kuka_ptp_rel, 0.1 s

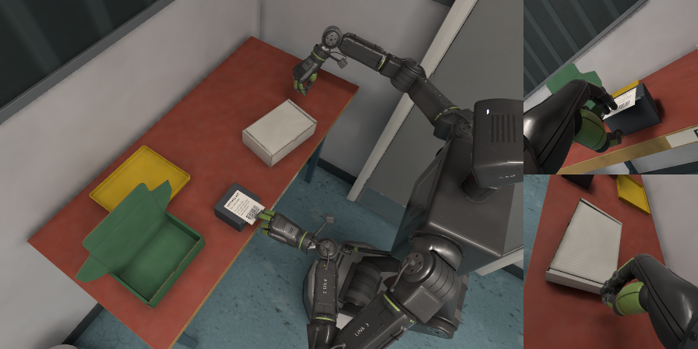R joints 75 49 -58 62 94 -81 -47, 582 -344 1022, -5 -8 -100, 55 83 -9, 0, tips 15 41 124, 24 50 125, 6 49 125, -10 41 60, -21 40 54. L joints 29 56 -67 132 -35 -69 94, 467 182 958, 70 -6 -71, -72 -6 -69, 34, tips 15 -22 124, 24 -71 125, 6 -71 125, -10 -40 66, -21 -39 59. Torso joints 457. Base. Camera 300 574 1969, 22 -46 -86, -88 -48 3

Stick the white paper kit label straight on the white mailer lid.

R: GRIP(0.2)
L: PTP_REL {A1 0.29, A2 -0.25, A3 0.13, A4 -0.29, A5 0.36, A6 0.14, A7 -0.21}
L: GRIP(32.6)
L: SET_thumb({thumb_x 0.4, thumb_y -1.7, thumb_z 0.1})
L: SET_index({index_x -0.2, index_y 2.6, index_z 0.2})
L: SET_middle({middle_x 0.0, middle_y 2.5, middle_z 0.0})
